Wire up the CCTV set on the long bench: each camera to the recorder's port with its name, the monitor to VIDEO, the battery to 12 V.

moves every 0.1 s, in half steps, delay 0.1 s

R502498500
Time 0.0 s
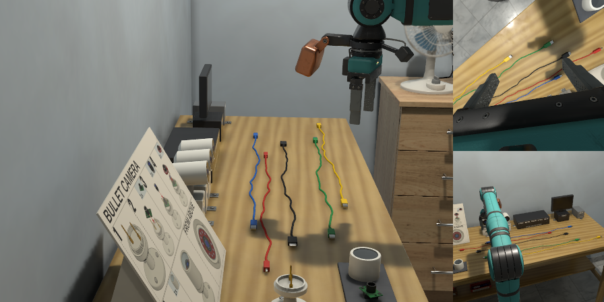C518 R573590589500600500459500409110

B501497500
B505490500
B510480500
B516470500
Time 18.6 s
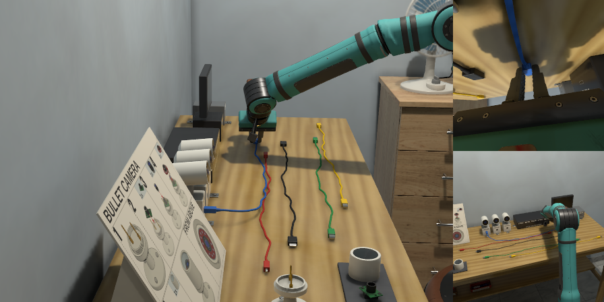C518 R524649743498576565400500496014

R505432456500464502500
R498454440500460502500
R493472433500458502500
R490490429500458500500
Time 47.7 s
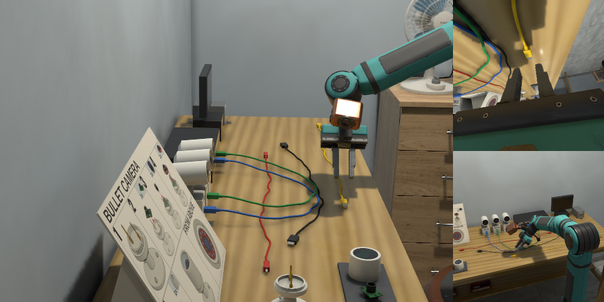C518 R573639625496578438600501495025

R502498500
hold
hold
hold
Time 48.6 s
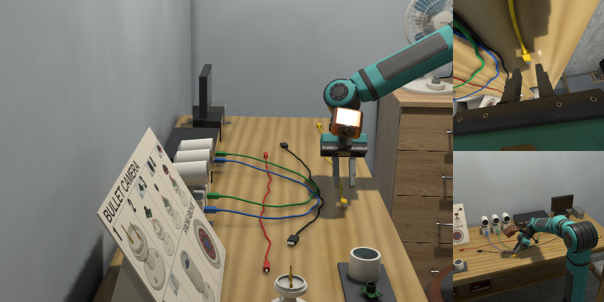C518 R573644622497578438600500495025

R500536490
R501520496
hold
R504500501
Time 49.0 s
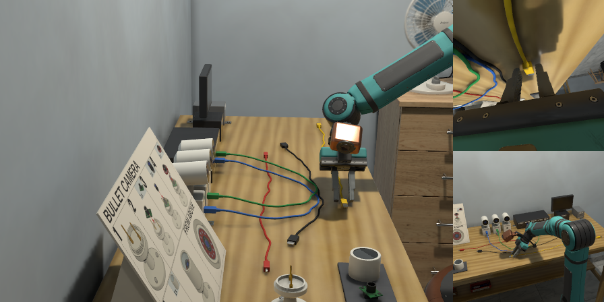C518 R572651619497578438600500495025

R504498501500500500475
R502498500
hold
hold
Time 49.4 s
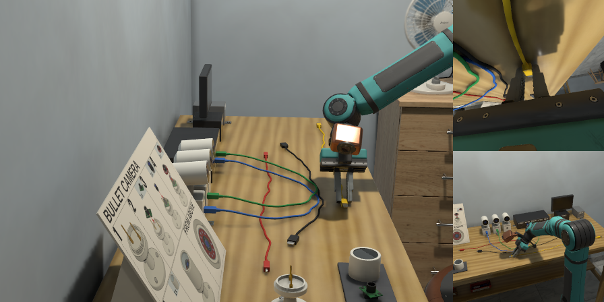C518 R573652619497578438600500495014

hold
hold
R504468501500508500500
R502440500500516500500
R489424502500528502500
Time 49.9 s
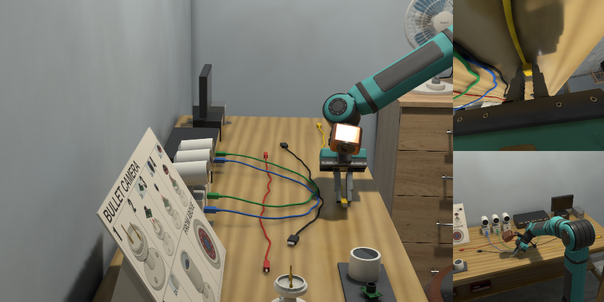C518 R572652619497578438600500495014

R471436504500536502500
R452456507500542502500
R441476508500544500500
R437490508500544500500
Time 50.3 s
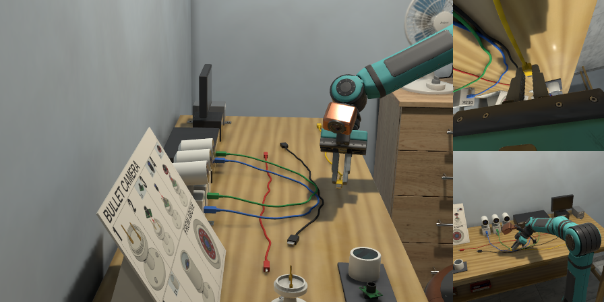C518 R568639619483578440596500473014

R435494509500546502500
R435496509500546502500
R437496510500544502500
R437498510502544502500
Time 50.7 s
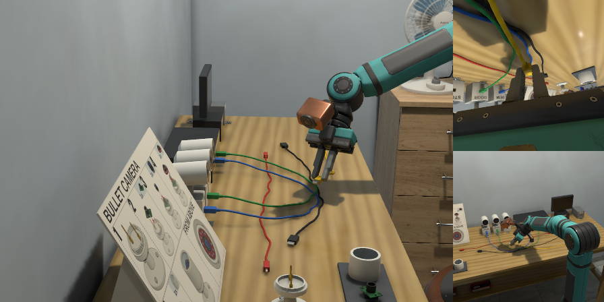C518 R555638621467578447584499446014

R435498509502544502500
R436496512502544502500
R436498512500544502500
R436498512500544502500
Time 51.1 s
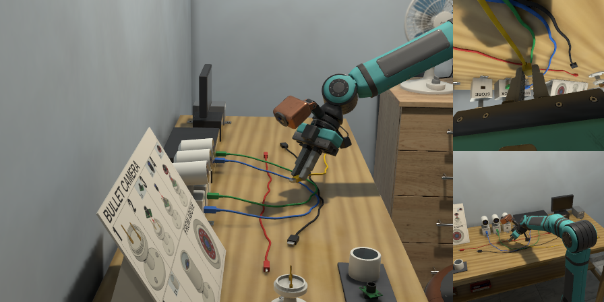C518 R543638623453578459566500425014

R436498512500546502500
R438496512502546500500
R441498510502544500500
R438496512502544500500
